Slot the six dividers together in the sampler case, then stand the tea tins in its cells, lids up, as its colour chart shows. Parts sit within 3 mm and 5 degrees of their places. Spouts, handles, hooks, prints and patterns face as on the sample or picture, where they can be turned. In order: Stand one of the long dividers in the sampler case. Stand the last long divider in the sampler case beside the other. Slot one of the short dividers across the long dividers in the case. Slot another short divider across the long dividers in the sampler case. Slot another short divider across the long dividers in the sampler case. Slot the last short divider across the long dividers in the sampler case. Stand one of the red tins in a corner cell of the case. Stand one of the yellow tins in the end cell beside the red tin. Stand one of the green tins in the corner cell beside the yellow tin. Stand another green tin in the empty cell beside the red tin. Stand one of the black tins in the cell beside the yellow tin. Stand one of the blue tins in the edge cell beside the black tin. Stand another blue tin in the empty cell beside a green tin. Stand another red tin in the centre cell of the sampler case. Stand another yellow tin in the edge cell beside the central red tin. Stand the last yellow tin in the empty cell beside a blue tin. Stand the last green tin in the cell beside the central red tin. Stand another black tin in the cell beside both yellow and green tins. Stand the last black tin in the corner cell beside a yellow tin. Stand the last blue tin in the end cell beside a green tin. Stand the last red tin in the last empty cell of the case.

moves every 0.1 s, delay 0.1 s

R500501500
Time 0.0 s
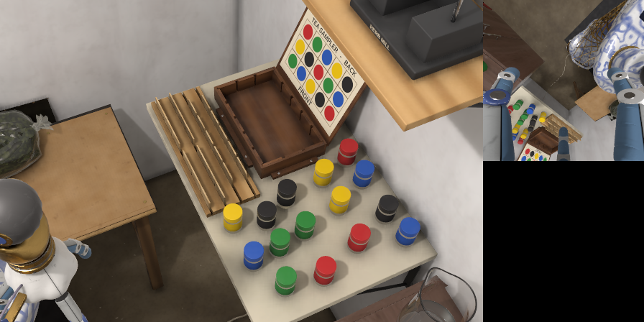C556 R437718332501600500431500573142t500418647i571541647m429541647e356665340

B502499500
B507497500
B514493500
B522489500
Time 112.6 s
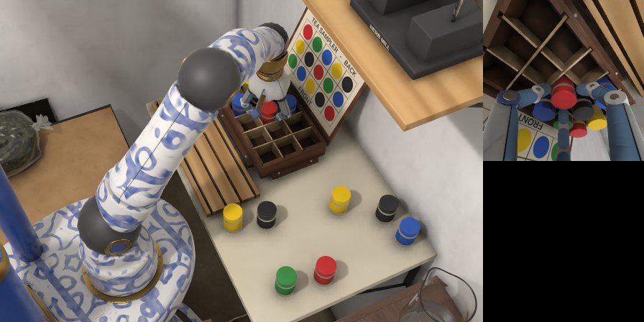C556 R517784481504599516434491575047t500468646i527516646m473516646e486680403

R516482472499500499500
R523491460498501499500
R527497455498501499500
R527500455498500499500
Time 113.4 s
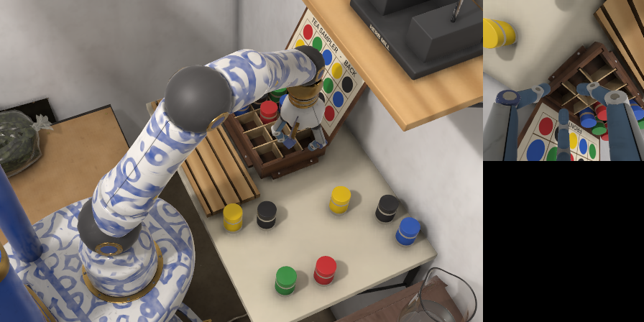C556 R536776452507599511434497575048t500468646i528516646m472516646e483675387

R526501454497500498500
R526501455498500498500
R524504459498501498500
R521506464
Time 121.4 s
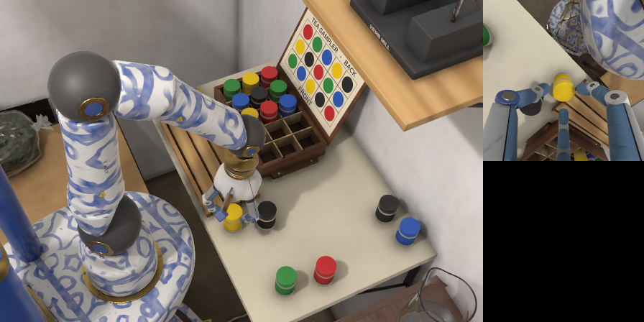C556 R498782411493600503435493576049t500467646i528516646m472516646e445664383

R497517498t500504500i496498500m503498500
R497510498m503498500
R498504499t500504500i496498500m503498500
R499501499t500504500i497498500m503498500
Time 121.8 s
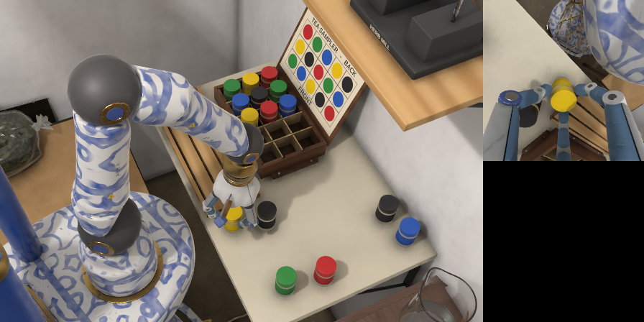C556 R497788411493600502435494575042t500471646i525514646m475515646e452664382

Ri497498500m503498500
Rt500501500i501500500m501499500
Rt500506497i491495496m509495496
R499499498t500515494i481489491m519489491
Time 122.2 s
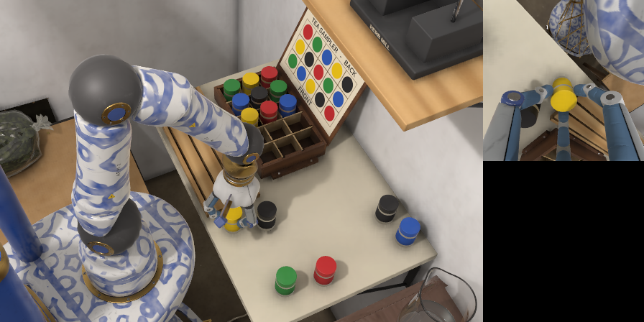C556 R498788411493600502435494575038t500473646i524513646m476514646e452664382

R499494498t500520491i474485485m526485485
R499486499i475486486
R501473503m525486486
R506464510
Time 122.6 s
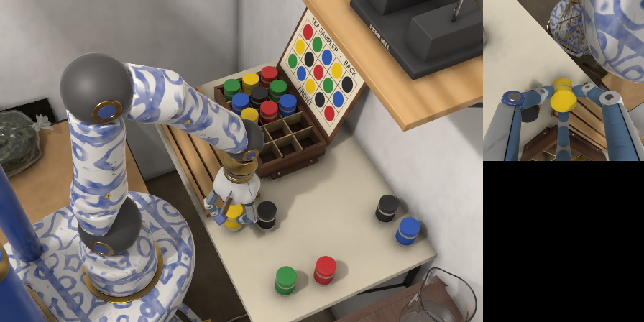C556 R498784411493600502435494575034t500475645i521512645m478513646e449664382

R514469524
R521480537
R527491544
R527497547e566513499
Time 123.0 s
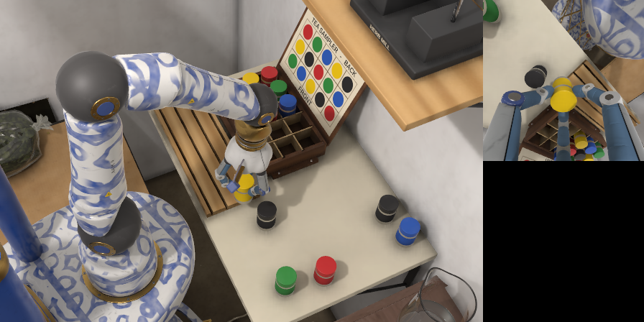C556 R504773423493600501435494575034t500475645i521512645m478513646e448664383

R527500548e568518504
R528500549
R528500549
R528500549
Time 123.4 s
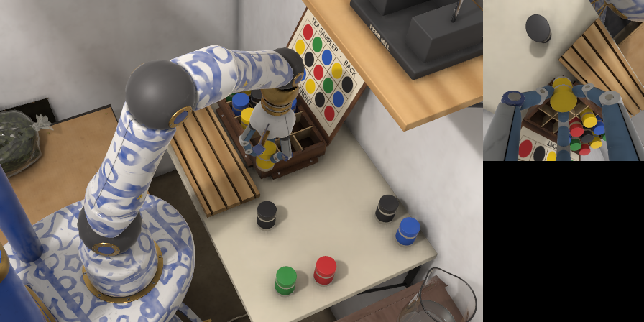C556 R516772444492600501435494575034t500475645i521512645m478513646e470669384

R527500548
R527500547
R525502545
R522504540
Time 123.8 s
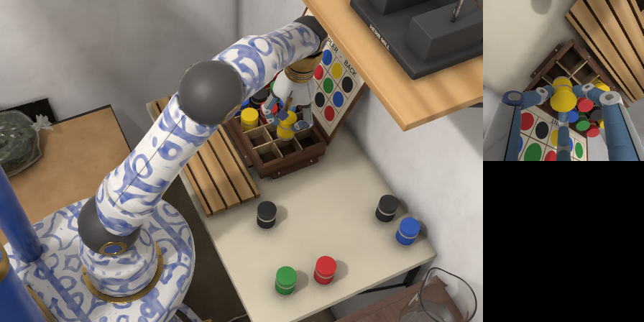C556 R527771464492600502435494576034t500475645i521512645m478513646e487679395

R515507527
R508508514
R503505505
hold
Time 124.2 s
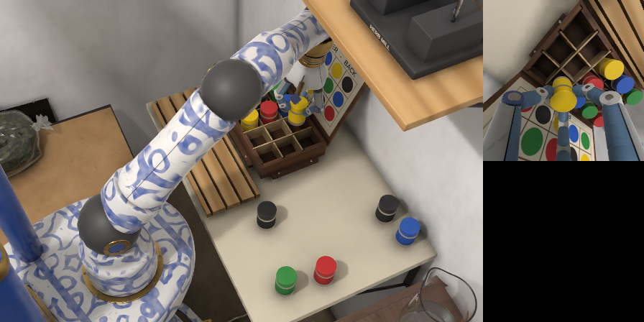C556 R533774475492600502435494576034t500475645i521512645m478513646e495688404

R499500499501499499500
Rt500519491i475488486m524486486
hold
R498501499
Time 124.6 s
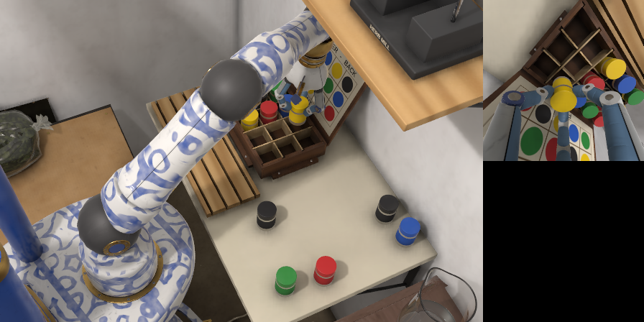C556 R533774475493600503434493575034t500475645i521512645m478513646e495688404

R498505499500501499500
R499511499
R499519499
R499524499500500499500
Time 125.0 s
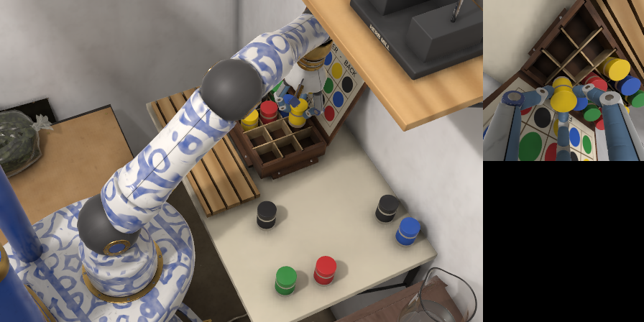C556 R533777475494600502435494576034t500475645i521512645m478513646e495688405

R498522499
R498515499t500514494i481490491m519489491
R499508498500500500500t500505499i493496498m507496498
R499505499t500499500i501500500m499500500
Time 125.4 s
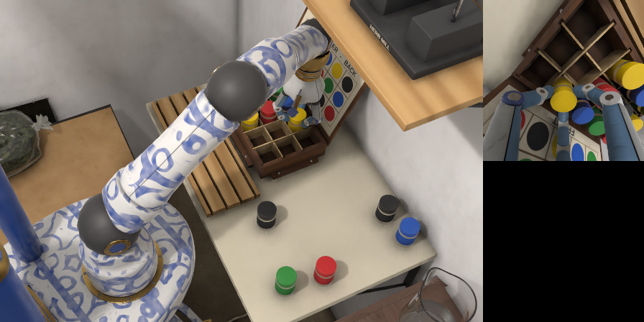C556 R533785475494600502435495576034t500475645i521512646m478513646e497690406

R499503499t500499500i501501500m499500500
Rt500499499i501501499m499501499
Rt500498500i501501500m499501500
Rt500497500i502502500m498502500
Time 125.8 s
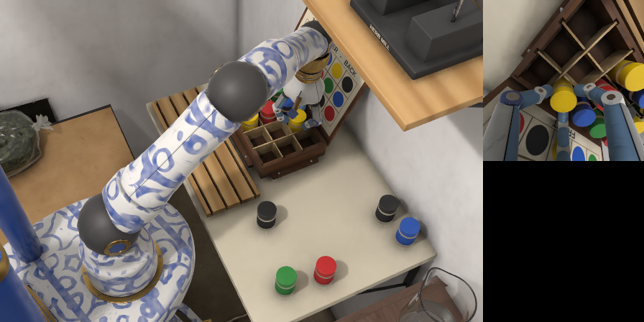C556 R533786475494600502435495576039t500473645i523513646m476514646e497691406

R499499499
R499491499i503502500m498501500
R499483498t500498500m498501500
R498475490t500498501i503501501
R497473480500500499500t500498501
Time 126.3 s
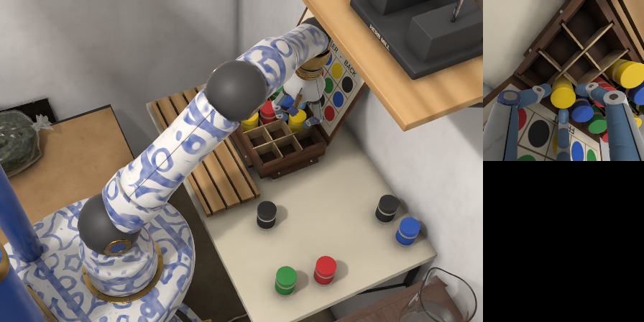C556 R533783475494600502435495576045t500470646i526515646m473515646e496690406

R495480464
R493491450500500498500
R492498442501500497500m499500501
R492500440501500497500
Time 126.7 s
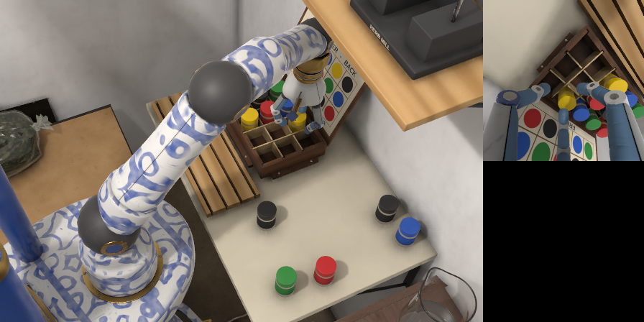C556 R532775462497600502435496576048t500468647i528516647m472516646e489681396

R492501442500500498500
R492502442500500498500
R492501442500500498500
R491501441500500497500
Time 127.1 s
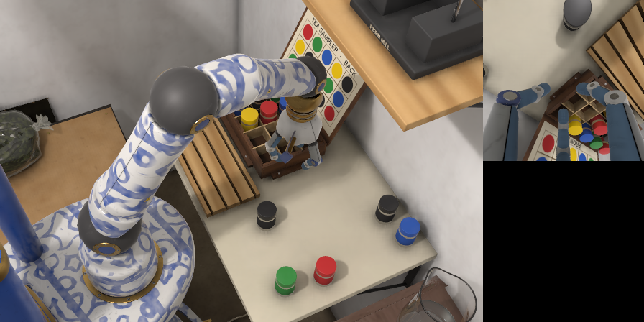C556 R530775438501600504435498576049t500468647i528516647m471516647e476671384

R492501441500500497500
R492501442500500498500
R492501442500500498500
R491501442500500497500
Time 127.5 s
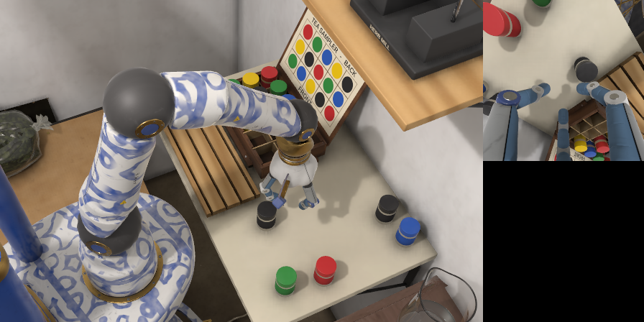C556 R527776414505600505435500576049t500468647i528516647m471516647e462666378

R491501442500500497500
R492501443500500498500
R492504445500500498500
R493506452499500498500
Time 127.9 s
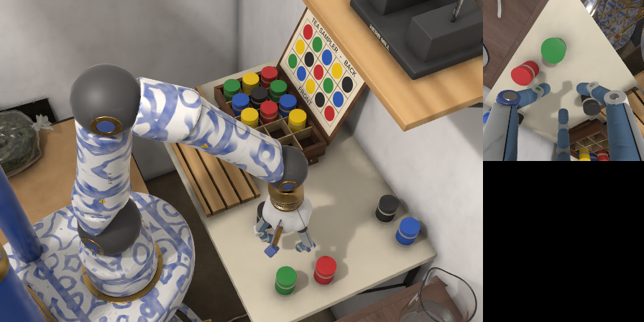C556 R525777390509599506435502576049t500468647i528516647m471516647e453664377

R494509467
R496511483
R497508494
hold
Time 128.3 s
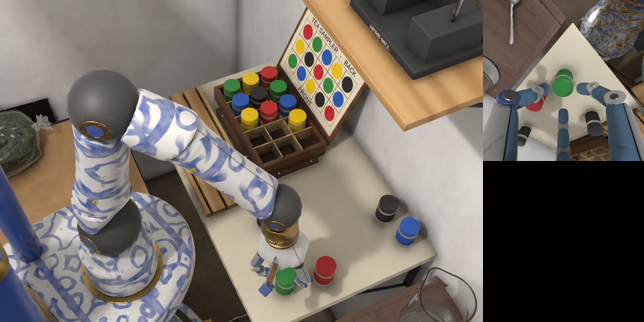C556 R524780376511599505435503576049t500468647i528516647m471516647e453664375

hold
R499500499
R499502498
R500511499501499500500
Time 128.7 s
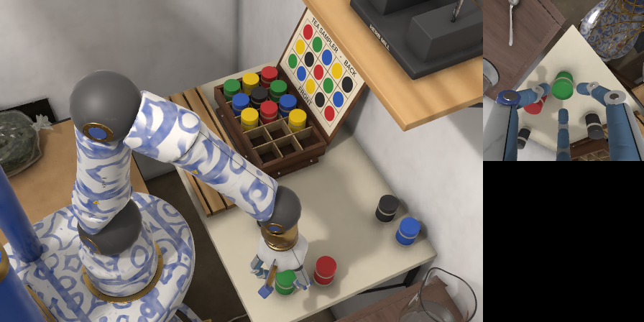C556 R524781375511599505435504576049t500468647i528516647m471516647e454665375

R501519500t500503500i497499500m503498500
R501518500t500505500i495498500m505497500
R500511499t500505500i495498500m505497500
R499504499t500505500i495497500m505497500
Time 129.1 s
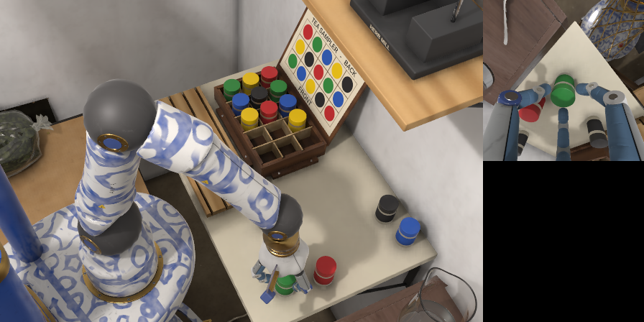C556 R525787376511599506434503575044t500470647i526515647m474515647e459666372

Rt500505500i496497500m505497500
Rt500501499i498499499m502499499
Rt500509497i488493495m512494495
Rt500517492i479488488m521488488
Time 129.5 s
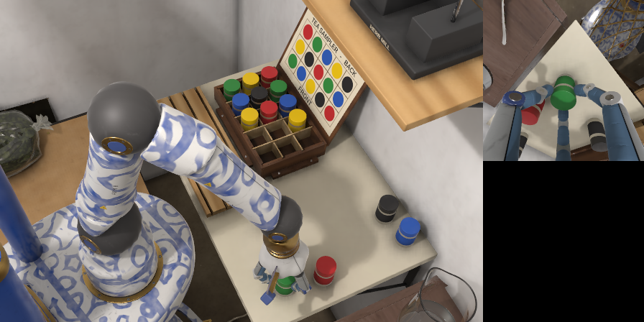C556 R525788376511599506434503575037t500473647i523514647m477513647e460666371

Rt500522490i473484484m527485484
R498494499t500518492i477486487m523487487
R498486499t500514494i481489491m518490491
R499471500
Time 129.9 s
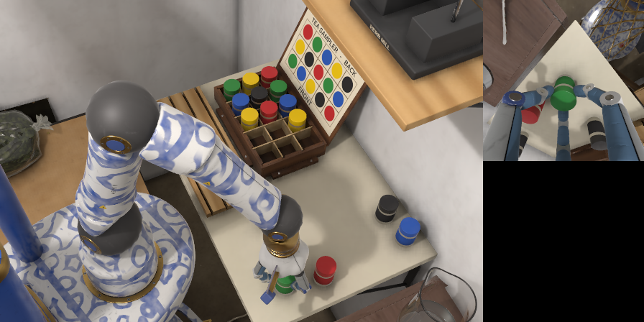C556 R525786376511599506434503575034t500475646i522513646m479512646e459666372

R499461505
R499463520t500515494i480488490m520489490
R499473535500500500500t500517492i477487488m522488488
R498487547t500519491i475485486m525486486
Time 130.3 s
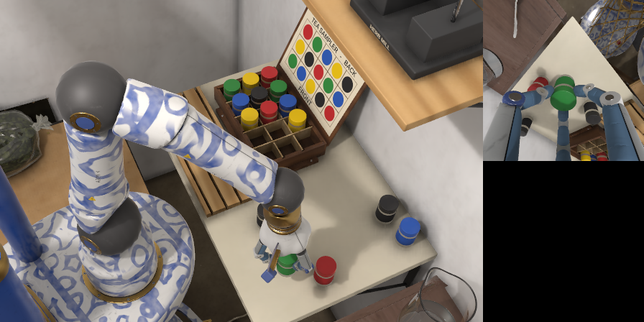C556 R525772382511599505434503575034t500475646i522513646m478512646e449664378

R498496553t500520490i474485484m526486485
R498500555t500520491i474484485
R498501555
R498502556
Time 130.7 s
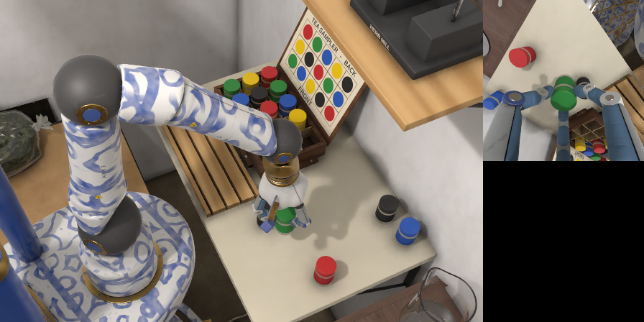C556 R524770404511599505434504575034t500475646i522513646m479512646e447664381

R498502556e538505493
R499501556
R499501555
R498502556
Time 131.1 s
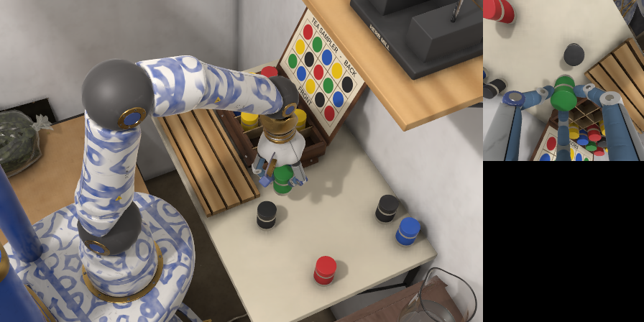C556 R523770428511599505435504576034t500475646i522513646m479512646e457665380

R498502556
R498501556t500517493i477486487m523487488
R498501555t500519492i475485486m524486487
R498503551t500520491i474484485m526485485
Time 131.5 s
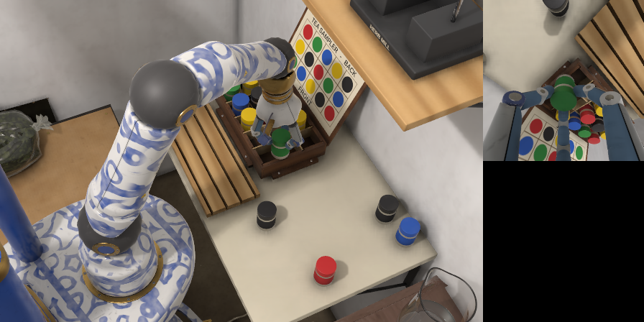C556 R522771452511599505435503576034t500475646i522513646m479512646e472669385

R498505545t500518492i476486487m523487487
R499507530t500520491i474485485m526486486
R499508516
R499505505t500517492i477486487m523487488
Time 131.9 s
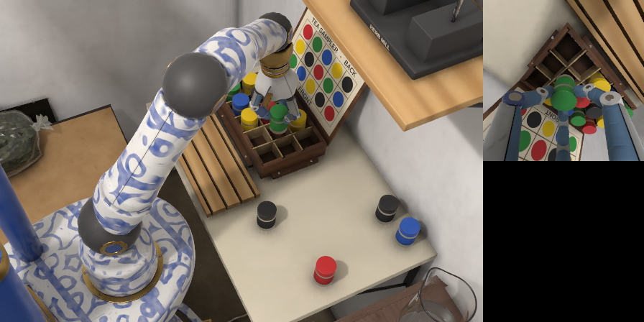C556 R521773469511599505435503576034t500475646i522513646m479512646e481676395

Rt500514494i481489490m518490491
hold
hold
hold
R499505499500500501500
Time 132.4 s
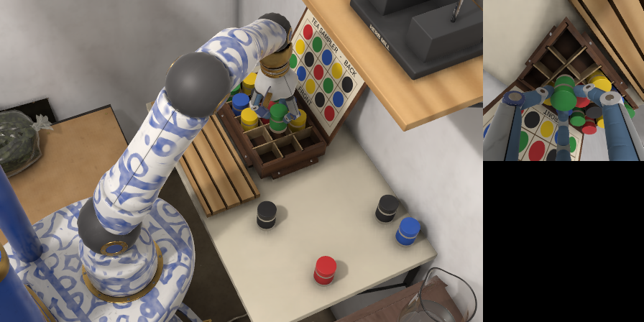C556 R521774470511599506435503576034t500475646i522513646m478512646e482676396

R500511499500500502500
R500519500
R500524500500500501500
R499521500
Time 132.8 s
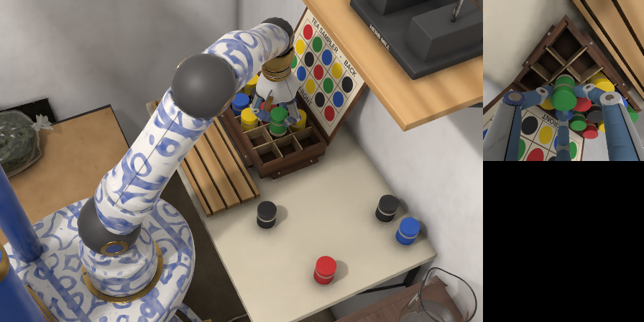C556 R522779470509599505435502576034t500475646i522513646m478512646e485678397

R500514499t500511496i485491493m514493494
R499508499t500504499i495497498m505497498
R499505499t500499500i501500500m499500500
Rt500499500i501501500m499500500
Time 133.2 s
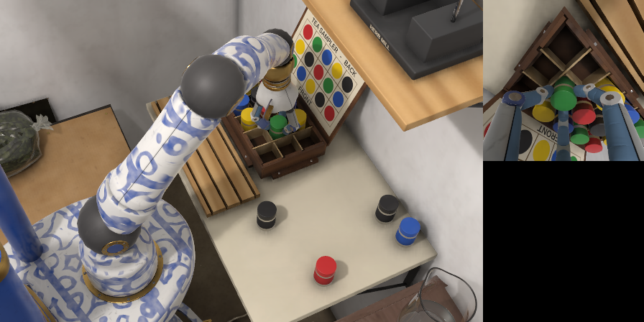C556 R522785470509599505435502576035t500474646i522513646m478512646e488681399

Rt500498500i501501500m499501500
Rt500498500i502501500m499501500
Rt500495500i504502500m496503500
Rm496503500
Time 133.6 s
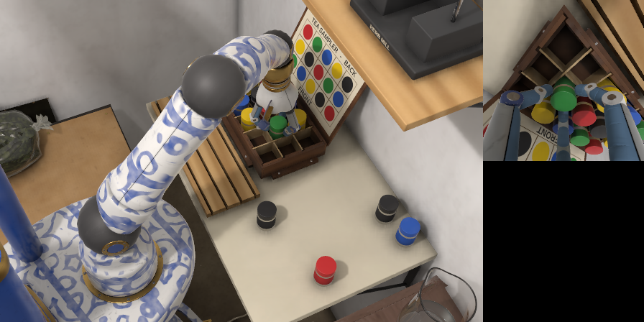C556 R522786470509599505435502576041t500472646i525515646m476514647e488681400

hold
R499499499
R499493499
R499485497
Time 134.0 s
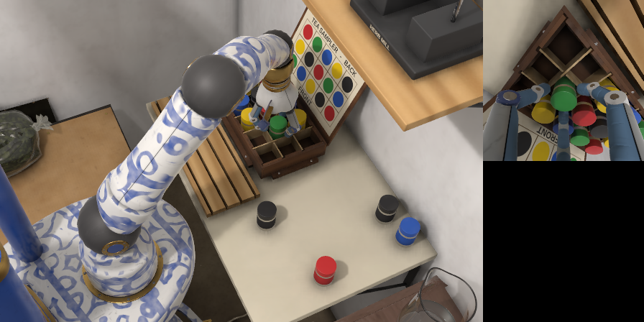C556 R522786470509599505435502576049t500468646i528517647m472516647e488681400

R498479490
R496477481
R494484466
R492492454
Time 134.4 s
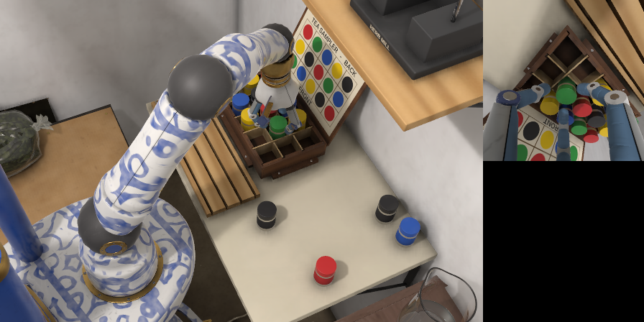C556 R521777465509599506435502576049t500468646i528517647m472516647e483677395

R491498447500500500500
R491500446500500499500
R491500447
R490500447
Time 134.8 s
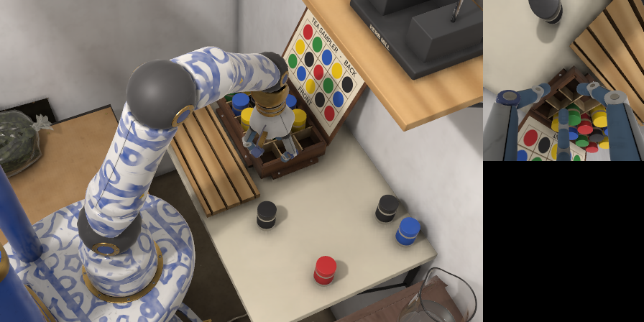C556 R519777443511599506435502576049t500468646i528517647m472516647e471669385

R490500446
R490500446500500500500
R491502451
R491505459
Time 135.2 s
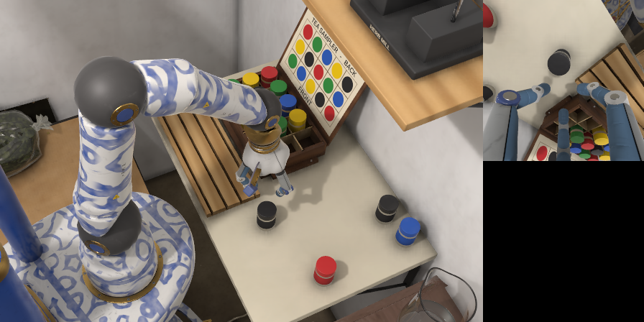C556 R516777422511599506435502576049t500468646i528517647m472516647e454665381

R493508473
R495509485
R497506493499500500500
R498501497
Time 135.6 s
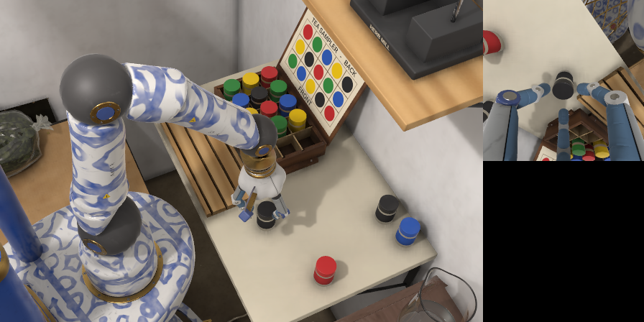C556 R514781413511599506435502576049t500468646i528517647m472516647e449664382

hold
hold
R499509499500499500500
R500519500t500502500i498498500m502498500
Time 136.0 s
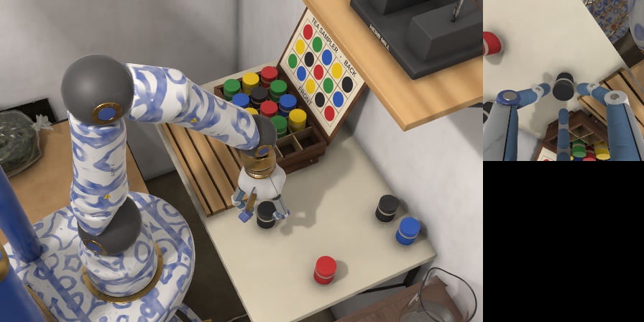C556 R514781412511599505435503576049t500468646i528517647m472516647e450664382

R501518500t500504500i496497500m504497500
R500510499t500504500m504497500
R498503499t500504500i496498500m504498500
Rt500504500i496498500m505498500
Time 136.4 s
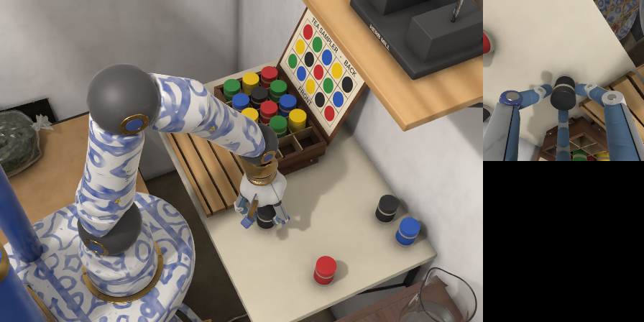C556 R515788413511599505434503575041t500472646i524514646m475514647e458665379

Rt500504500i496498500m505498500
Rt500503499i495497498m505497498
Rt500511495i485491492m515491492
Rt500519491i476486486m524486486
R498493498t500521490i474486485m526485485
